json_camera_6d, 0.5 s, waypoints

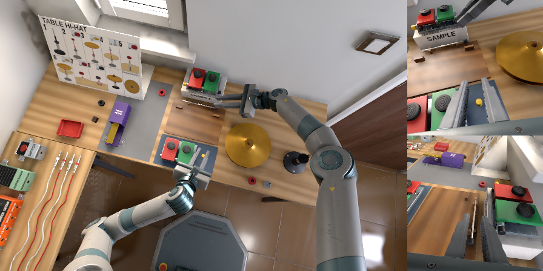R 63 -145 1030, -83 -6 55, 24 -93 27, 21. L -3 71 977, 27 -52 81, 93 35 -9, 25. Base. Camera 1051, 1 -28 -96
{"right": {"position": [0.063, -0.145, 1.030], "rotation": [-0.496, -0.356, -0.792, 0.240, -0.933, 0.270], "gripper": 0.021}, "left": {"position": [-0.003, 0.071, 0.977], "rotation": [0.232, -0.780, -0.582, 0.933, 0.347, -0.093], "gripper": 0.025}, "base": [0.000, 0.000, 0.000]}

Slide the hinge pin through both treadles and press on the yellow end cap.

{"right": {"position": [0.063, -0.144, 1.035], "rotation": [-0.494, -0.358, -0.792, 0.246, -0.931, 0.268], "gripper": 0.021}, "left": {"position": [-0.003, 0.072, 0.978], "rotation": [0.233, -0.779, -0.582, 0.933, 0.347, -0.092], "gripper": 0.025}, "base": [0.000, 0.000, 0.000]}
